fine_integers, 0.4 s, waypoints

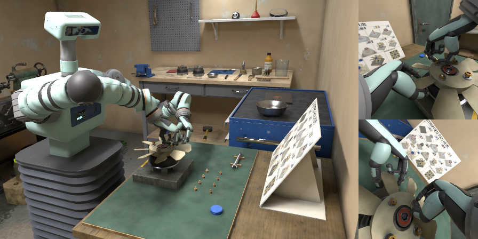R 467 -1 138, -1 1 -100, 99 11 -1, 0, tips 15 30 90, 15 49 92, 5 37 53. L 464 75 120, -26 -59 -76, -92 40 0, 20, tips 13 -17 105, 12 -62 106, 5 -36 62. Base. Camera 885 -912 583, -37 87 -32, 93 37 -4
46749,-67,13837,-20845,-23355,34,0,1498,3038,9022,1516,4880,9211,545,3715,5331,46382,7516,11982,13762,-20978,5033,1989,1287,-1690,10473,1222,-6237,10611,536,-3642,6169,0,0,0

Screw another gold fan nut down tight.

46692,-74,13807,-24632,-19504,-36,0,1487,3504,8792,1664,4115,8879,543,3660,5424,46315,7509,12038,13778,-21018,4969,1667,1282,-1748,10470,1238,-5948,10579,532,-3654,6105,-9,-2,2
